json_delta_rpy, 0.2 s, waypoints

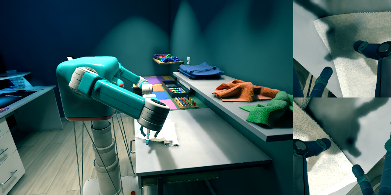R 312 -135 798, -1 0 -100, -97 24 1, 48, tips 0 -30 123, 88 0 115, 0 31 123, -96 0 109. L 313 86 797, -1 -1 -100, 96 28 -1, 48, tips 0 31 123, 97 0 108, 0 -30 123, -96 0 109. Base. Camera 267 -899 1298, 4 94 -33, 100 -5 -3

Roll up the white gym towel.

{"right": {"position": {"x": -13.1, "y": 14.8, "z": -3.3}, "rotation": {"roll": 0.0, "pitch": 0.0, "yaw": -6.0}, "thumb": {"thumb_x": 0.0, "thumb_y": -0.6, "thumb_z": 0.1}, "index": {"index_x": 4.0, "index_y": 0.0, "index_z": -3.8}, "middle": {"middle_x": 0.0, "middle_y": 0.1, "middle_z": -0.1}, "ring": {"ring_x": -0.1, "ring_y": 0.0, "ring_z": -0.1}}, "left": {"position": {"x": 4.4, "y": 9.1, "z": -4.3}, "rotation": {"roll": 0.0, "pitch": 0.0, "yaw": -5.5}, "thumb": {"thumb_x": 0.0, "thumb_y": 0.1, "thumb_z": 0.1}, "index": {"index_x": -0.1, "index_y": 0.0, "index_z": 0.1}, "middle": {"middle_x": 0.0, "middle_y": -0.5, "middle_z": 0.0}, "ring": {"ring_x": 0.7, "ring_y": 0.0, "ring_z": 0.7}}, "base": {"forward": 0.2, "left": 0.0, "turn_left": 0.0}}
